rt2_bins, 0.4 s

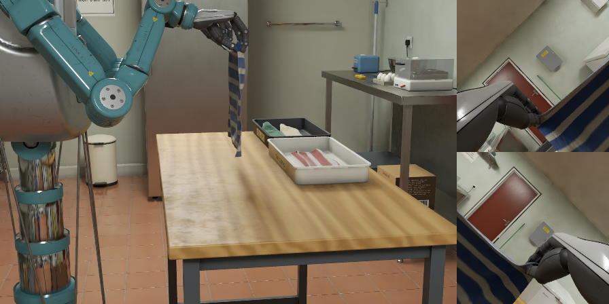R 532 -136 350, 56 2 -83, 83 3 56, 0, tips 15 44 123, 20 53 126, 4 50 124. L 532 148 349, 56 -2 -83, -83 3 -56, 0, tips 13 -42 125, 21 -51 126, 5 -51 125. Base. Camera 305 -1752 437, 12 97 -21, 99 -12 -1

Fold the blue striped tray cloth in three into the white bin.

0 128 128 128 128 128 128 255 128 128 128 128 128 128 128 128 128 128 128 128 128 128 128 255 128 128 128 128 128 128 128 128 128 133 148 128
